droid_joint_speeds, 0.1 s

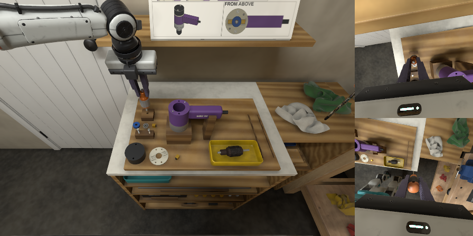R joints 127 64 -96 96 110 -115 -145, 404 -373 390, 0 0 -100, 0 -100 0, 33. L joints 99 26 -104 85 89 -74 59, 568 123 167, 21 0 -98, 0 -100 0, 19. Torso joints 399. Base. Head 0 52. Camera 146 0 561, 62 0 -79, 0 -100 0

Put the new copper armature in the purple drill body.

[0.00, 0.01, 0.00, -0.01, -0.01, 0.00, -0.01, 1.00, 0.33, 0.13, 0.21, 0.51, 0.18, -0.37, 0.33, 1.00, 0.000, 0.000, 0.000, 0.00, 0.00, 0.00]
